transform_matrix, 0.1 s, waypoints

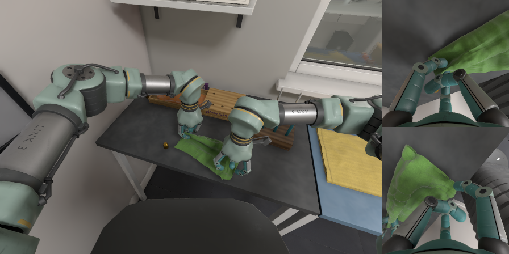R 400 -144 46, 0 0 -100, -94 35 0, 42, tips 0 27 100, 23 13 146, -29 17 147. L 549 -4 34, 0 0 -100, -41 -91 0, 14, tips 0 -29 102, 6 -1 145, -9 -5 147. Base. Head -1 47. Camera 106 -2 565, 68 -1 -74, -1 -100 0
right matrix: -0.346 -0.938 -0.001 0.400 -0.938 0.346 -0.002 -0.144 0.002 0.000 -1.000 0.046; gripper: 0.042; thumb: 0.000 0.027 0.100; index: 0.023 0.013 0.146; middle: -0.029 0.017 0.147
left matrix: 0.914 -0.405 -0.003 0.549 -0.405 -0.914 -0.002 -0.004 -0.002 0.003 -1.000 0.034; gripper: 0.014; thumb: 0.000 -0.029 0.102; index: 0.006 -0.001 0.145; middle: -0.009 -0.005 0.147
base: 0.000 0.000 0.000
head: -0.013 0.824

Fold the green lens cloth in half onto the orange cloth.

right matrix: -0.346 -0.938 -0.005 0.398 -0.938 0.346 -0.004 -0.137 0.005 0.003 -1.000 0.025; thumb: 0.000 0.028 0.100
left matrix: 0.914 -0.406 -0.016 0.549 -0.406 -0.914 0.004 -0.003 -0.016 0.003 -1.000 0.034; gripper: 0.000; thumb: 0.000 -0.028 0.101; index: 0.004 -0.003 0.145; middle: -0.004 -0.003 0.145
head: -0.014 0.819
